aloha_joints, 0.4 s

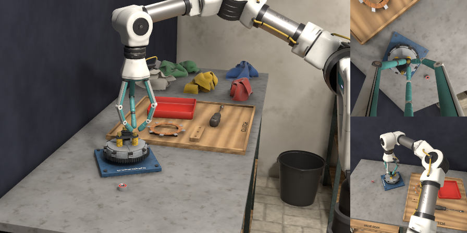R joints 125 13 -122 67 -55 80 108, 636 7 117, 0 0 -100, -43 90 0, 16, tips 0 -15 200, 13 8 199, -12 7 199. Torso joints 257. Base. Camera 274 1241 609, 18 -92 -34, -98 -20 2
[2.175, 0.225, -2.131, 1.174, -0.966, 1.389, 1.880, 0.09, 0.000, -0.015, 0.200, 0.013, 0.008, 0.199, -0.012, 0.007, 0.199, 0.257, 0.000, 0.000, 0.000]

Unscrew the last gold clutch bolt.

[2.192, 0.208, -2.197, 1.186, -0.916, 1.343, 2.426, 0.09, 0.000, -0.015, 0.199, 0.013, 0.008, 0.199, -0.012, 0.007, 0.199, 0.257, 0.000, 0.000, 0.000]
